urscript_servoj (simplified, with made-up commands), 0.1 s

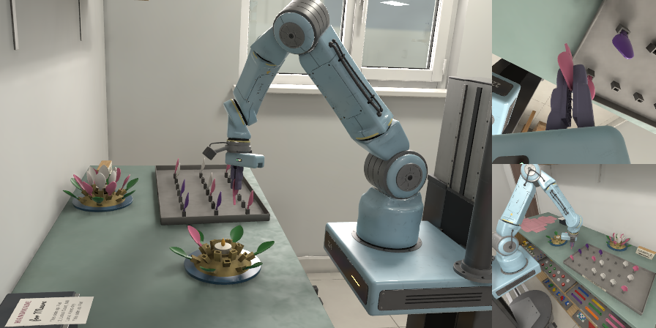R joints -7 35 -51 124 34 58 44, 414 -185 109, 5 17 -98, 67 -74 -9, 3. Torso joints 473. Base. Camera 581 1034 508, -15 -95 -27, -99 14 4
servoj([-0.1197, 0.6083, -0.8938, 2.1565, 0.5892, 1.0193, 0.7755])
rq_move(244)
set_torso([0.473])
set_base([0.000, 0.000, 0.0000])

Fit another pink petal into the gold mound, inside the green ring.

servoj([-0.2134, 0.6493, -0.9308, 2.1375, 0.5817, 1.1694, 1.0442])
rq_move(255)
set_base([0.000, 0.000, 0.0002])
